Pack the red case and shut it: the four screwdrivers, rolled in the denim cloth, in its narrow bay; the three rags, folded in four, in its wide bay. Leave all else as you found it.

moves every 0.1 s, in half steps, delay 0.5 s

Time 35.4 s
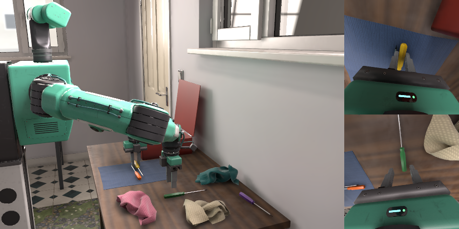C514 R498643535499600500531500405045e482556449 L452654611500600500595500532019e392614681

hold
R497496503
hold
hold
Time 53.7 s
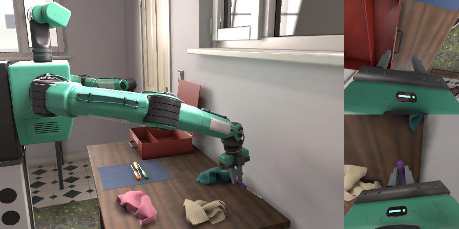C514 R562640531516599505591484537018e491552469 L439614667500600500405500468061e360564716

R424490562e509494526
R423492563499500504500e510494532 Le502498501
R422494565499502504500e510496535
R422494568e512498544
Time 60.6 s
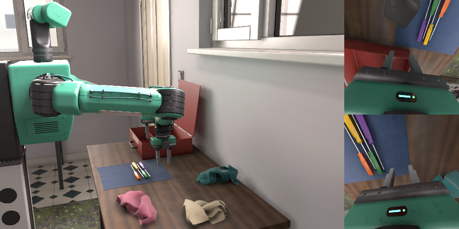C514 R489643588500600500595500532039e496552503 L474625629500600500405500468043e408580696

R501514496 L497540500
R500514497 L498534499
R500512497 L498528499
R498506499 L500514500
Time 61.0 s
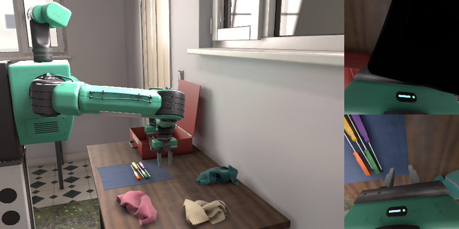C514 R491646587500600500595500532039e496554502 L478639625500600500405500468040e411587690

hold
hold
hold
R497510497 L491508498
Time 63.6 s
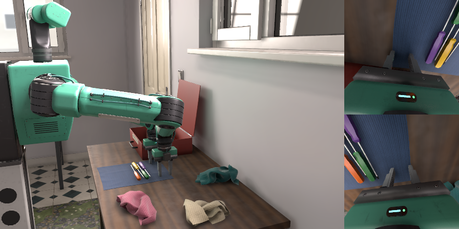C514 R490656586501600500595499532039e495560503 L475656625501600500405500468040e407595688

R491502495500500500494 L491502498499500502495e503496500
R491502495 L491502498
R493502496499498502494 L491502498502500501494
R491502495 L490502497
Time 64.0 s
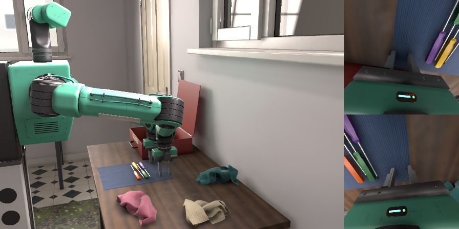C514 R490656586500600500595500532029e495560504 L475656624500600500405501468029e407595688

R491502495500500500495 L491502495500500500495
R491502495 L491502498
R493502496499500502496 L491502498499500502496
R493502496 L491502498
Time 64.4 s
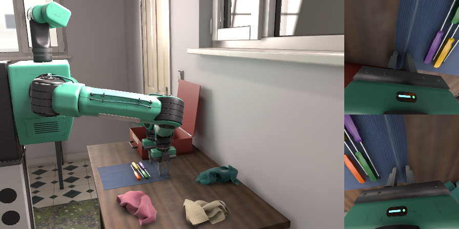C514 R489656586501600500595499532018e495560503 L474656624500600500405500468018e407594689

R493502496500500500495 L491502498502500501495
R491502495 L490502497
R492502494
L494502498
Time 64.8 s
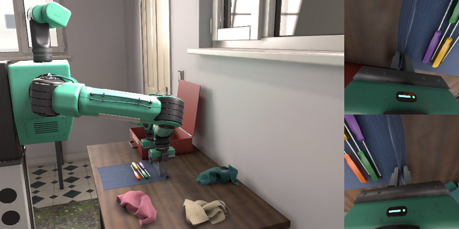C514 R488656586501600500595499532008e495560503 L473656624501600500405501468009e406594689

hold
R497502497 L497502500500500500490
hold
hold
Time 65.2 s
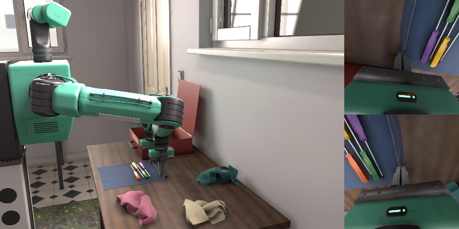C514 R486656585500600500595499532002e495560503 L472656623500600500405500468003e406594689

hold
hold
hold
R495492496501500496500 L496490499501500496500
R493482496503500490500 L494480498503500490500
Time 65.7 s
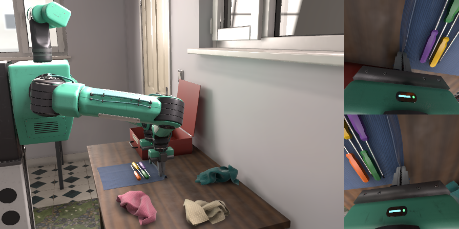C514 R486656585500600500595499532002e495560502 L471656623500600500405500468003e406595689

R491474495505500488500 L491474498506500487500
R488474495505500488500 L490476497506500487500
R487478494506500484500 L487478494506500484500
R485478493507500480500 L484478494507500480500
R481480494505500478500 L480480493507500480500
R478482492505500478500e501490508 L477482493507502480500
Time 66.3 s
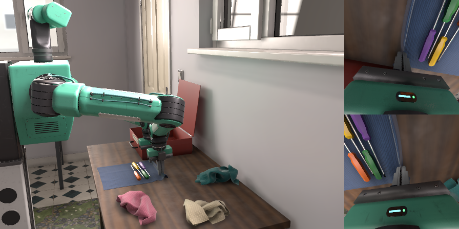C514 R485654585505600502595494532002e495559502 L471653623505600502406506468003e405594690

R475488489507500477500 L475488492508502478500
R475492489507500477500 L475492492508500478500
R472496490507500480500 L474496491508500478500
R474496491507500480500 L474496491508500481500
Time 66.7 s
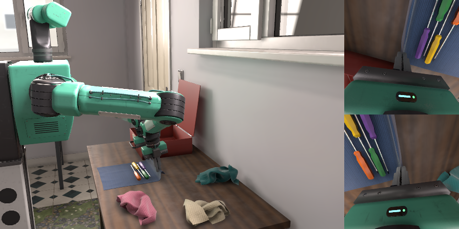C514 R483649584518598507593480531002e496555499 L468648622519598506407520468003e402593693

R472496490507500480500 L474496491508500481500
R472496490506500481500 L474496491507500480500
R474498491506500481500 L474498491506500481500
R475500489504500483500 L474502491506500484500
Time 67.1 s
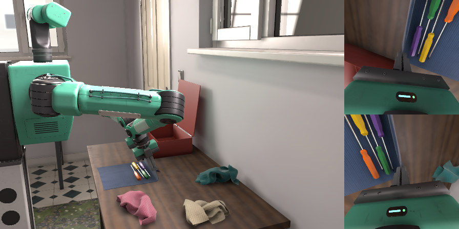C514 R477646582535593512588463530002e496555501 L462646620535593511412537470003e398594694

R477504491504500485500e496518520 L475506492507500485500
R478506492504500485500e496518523 L477506493506500487500
R478508492503500487500 L480506493505500488500
R481506492503500490500 L480506493505500488500
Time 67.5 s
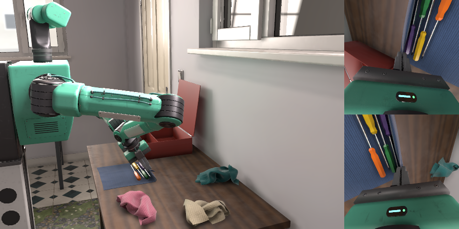C514 R472646580548586517582449528002e495559503 L457645618549586516419551473003e394597694

R488502495504502493500
L494500498
R500500497
hold
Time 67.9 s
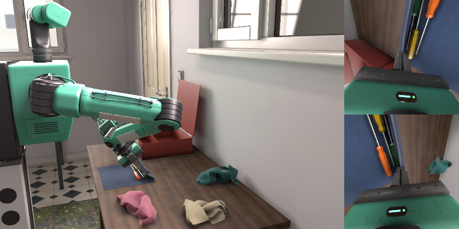C514 R467647578558579520575439526002e494563508 L452647617558579519425561475003e390601694

hold
hold
R491500495496500507500 L493500496498500506500e506492502
R484500491494500513500 L484502494497500513500
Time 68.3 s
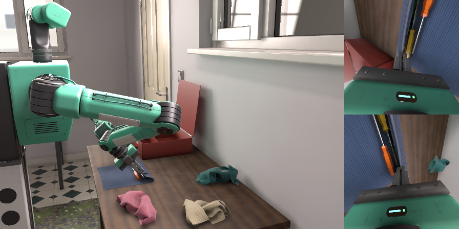C514 R464648578561576521573436524002e493567511 L450647616561577520427564476003e388603693

R481500492494500516500 L480500493496498517500
R478502492494500519500 L480500493494498519500
R478502492494500519500 L480500493493500518500
R481500492494500516500 L481500494494500516500
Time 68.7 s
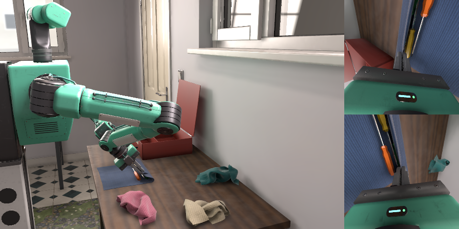C514 R464648578560577520573436524002e493567510 L450648616560577520427563475003e388603693

R488500495 L488500495
hold
R497498497
hold
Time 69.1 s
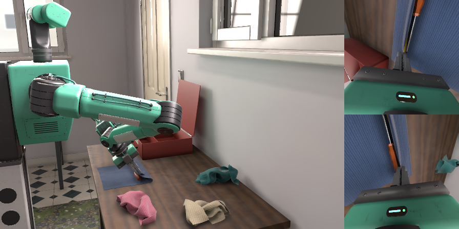C514 R460648576550585517581448527002e494566508 L446648614549585517419552473003e390602693

hold
hold
L497498500
hold
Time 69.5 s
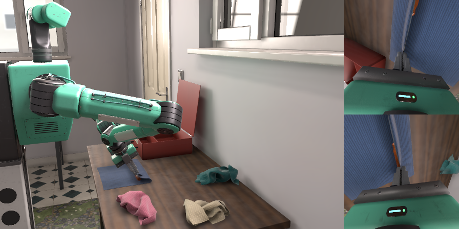C514 R458649576545588515583453528002e494566507 L444648614545588515417547472003e390602693

hold
R498500499500500500525 L500500500500500500525
hold
L498498499
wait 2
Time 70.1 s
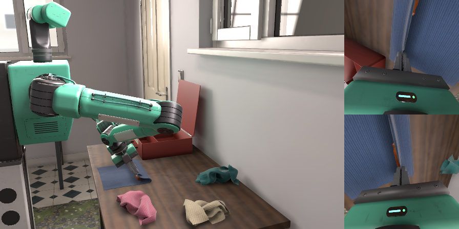C514 R458648576545588515583453528002e494565507 L444648614545588515417547472003e389602693

hold
hold
R497500497497500513500 L496500499495500512500
R493502496492500525500e506478481 L493502496492500525500
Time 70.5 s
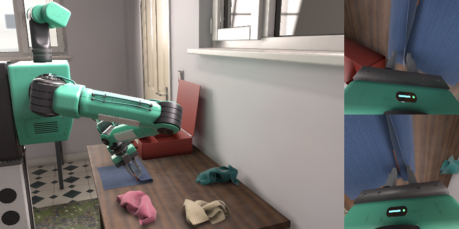C514 R458649575545588515583453528027e494566507 L444648614545588515417547472028e389601694

R491502495491500529500 L491502495491500529500
R490502494490500531500 L491502495490500531500
R488500495490500531500 L488500495490500531500
R485500496491500529500 L484500494490500528500
R475502492492500525500 L477500491491500523500
R463502487494500519503 L468502489494500519503
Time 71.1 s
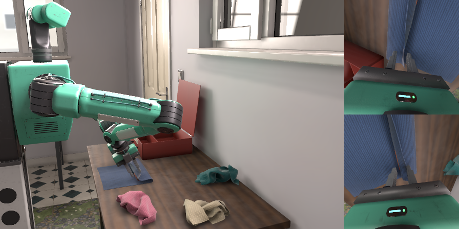C514 R458649575537592512587461530027e494563505 L443649614537592512413539471028e390601694

R453502484496500515500 L456502484494500516500
R449500483496500515503 L449502483496500515504
R450500484e499508507 L449500483
R450500481499500502503 L452500483500500503503e493506499
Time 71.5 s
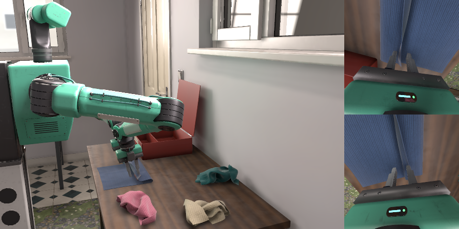C514 R455650574514599505594485532027e495561500 L441649613514599505406515469028e392599694

R447498482 L449498483
R447496482500500500503 L449498483500500500503
R449498480 L449498483
R453498484 L453496484
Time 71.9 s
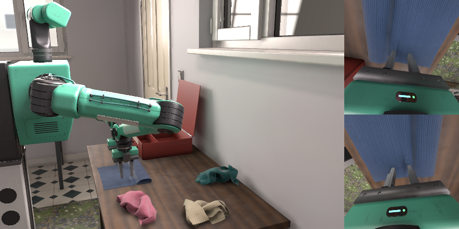C514 R446650571501600500595499532034e494564500 L432650610501600500405501468034e391601693

R471498491 L472498490
R490498497
L498498499
L498498499
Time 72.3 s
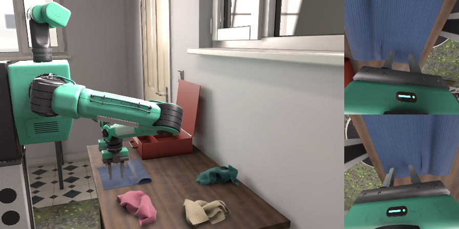C514 R435650567500600500595500532040e494566503 L421650606500600500405500468040e388603693

hold
hold
hold
hold
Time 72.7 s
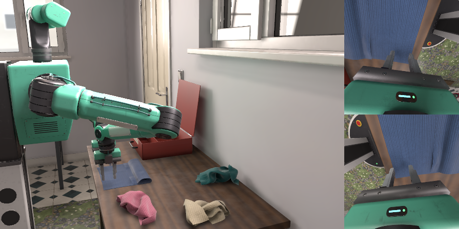C514 R428650565500600500595500532040e493569505 L415650604500600500405500468040e387605692

hold
R496510499500500500497 L491510495500500500497
R491522498500500500495 L485520493500500500495
R493522496 L485520496
R495518496 L488518495
R498516499 L493516496
R497512500 L497512497
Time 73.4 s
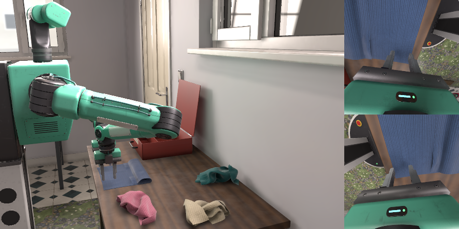C514 R428650565500600500595500532040e493569505 L415650604500600500405500468040e387605692

R498508499 L500508500
R498504499 L500506500
hold
hold
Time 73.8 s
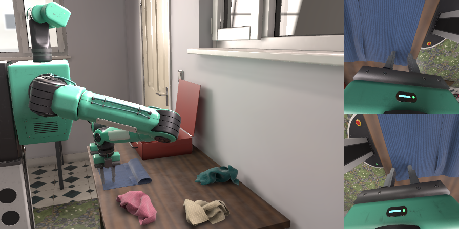C514 R427655565500600500595500532035e492573505 L412654603500600500405500468035e384606692

L500504500
hold
hold
R501504498500500500494 L502502501501498498494
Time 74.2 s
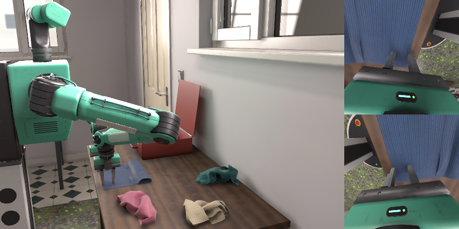C514 R427656565500600500595500532034e492574505 L412655603500600500405500468035e384607691

R504504501500500500490 L504502501501498498490
R507504501 L506504502
R507504501501500498492 L506504502500500500492
R507504501 L509502502
R507504501500500500494 L509502502501500498494
R507504501 L506502502
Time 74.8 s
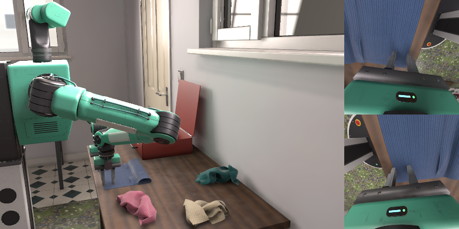C514 R427656565500600500595500532025e492574505 L412655603500600500405500468025e384607692

R507504501500500497496 L504502501500500500496
R507504501 L506502502
R507504501 L506502502
R507504501 L506502502
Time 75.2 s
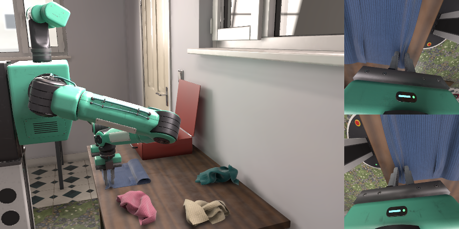C514 R429656566500600500595500532012e492573504 L413655604500600500405500468012e384606692

R507504501 L507502501
hold
R504504498500502500500
hold
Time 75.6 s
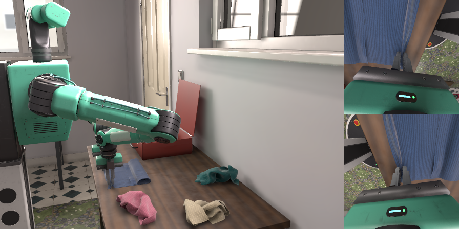C514 R430656566500600500595500533008e492573504 L414655604500600499405500468008e384606692

hold
hold
hold
hold
